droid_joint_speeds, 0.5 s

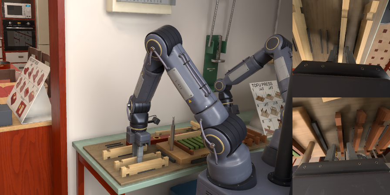R joints 6 40 5 96 -24 69 16, 413 -230 871, -38 0 -93, -1 -100 0, 32. L joints 14 29 -1 113 -32 37 -79, 405 301 843, 0 0 -100, -100 0 0, 23. Torso joints 500. Base. Camera -591 919 1402, 81 -53 -25, -53 -84 5

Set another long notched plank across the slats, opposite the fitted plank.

[0.00, 0.00, 0.00, 0.00, 0.00, 0.00, 0.00, 0.71, 0.00, -0.08, 0.03, -0.01, 0.04, 0.09, -0.03, 1.00, 0.000, 0.000, 0.000, 0.000]
